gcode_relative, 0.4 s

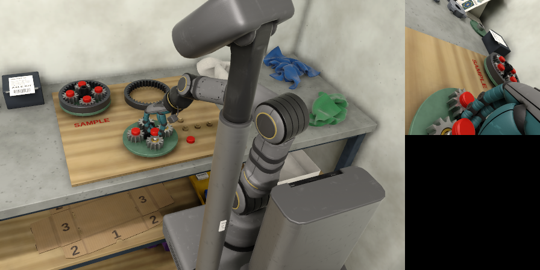R 381 148 97, 0 0 -100, 78 62 0, 21, tips 13 22 104, 20 55 105, 5 56 105. Base. Camera -464 419 814, 69 -35 -63, -38 -92 10

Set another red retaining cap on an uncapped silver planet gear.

G91 G1 X-1.4 Y-1.2 Z-15.3 A0.0 B0.0 C0.0 S6.1
